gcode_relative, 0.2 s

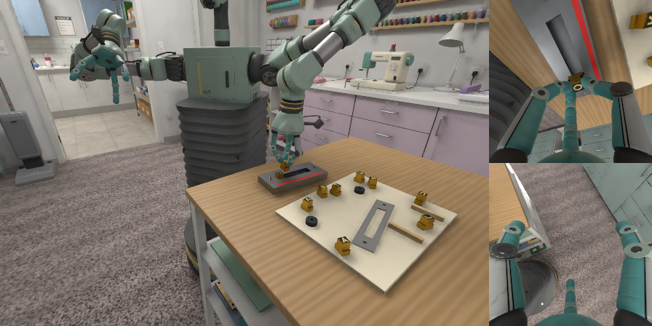R 419 -221 1070, 61 31 -73, 10 -95 -31, 142, tips 0 -82 147, 71 41 147, -71 41 147. L 329 328 861, -1 -7 -100, 60 80 -7, 9, tips 0 26 146, 5 -1 145, -5 -2 146. Base. Camera 995 443 1166, -85 -31 -43, -34 94 -1

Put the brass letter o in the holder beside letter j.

T2 G91 G1 X0.6 Y0.8 Z-4.9 A-0.6 B0.7 C0.0 S19.5
